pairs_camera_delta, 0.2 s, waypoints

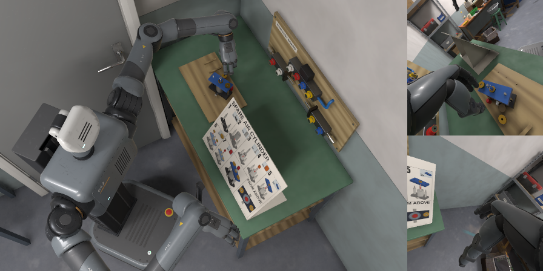R 58 319 1442, 4 40 91, 91 36 -20, 96, tips 17 -13 122, 29 106 124, 6 107 125, -18 107 121. L 99 -306 1861, 4 39 92, -25 -89 39, 39, tips 17 -19 124, 26 -74 125, 6 -75 125, -13 -40 66. Camera 1745, -4 -40 -91

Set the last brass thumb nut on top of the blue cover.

R: position x=+0 y=+0 z=+0 | L: position x=-2 y=-14 z=+8 rotation rx=-1.0 ry=-7.0 rz=-16.8 grip=-1 thumb thumb_x=+0 thumb_y=+0 thumb_z=+0 index index_x=+1 index_y=+0 index_z=+0 middle middle_x=+0 middle_y=+0 middle_z=+0 ring ring_x=+0 ring_y=+0 ring_z=+0
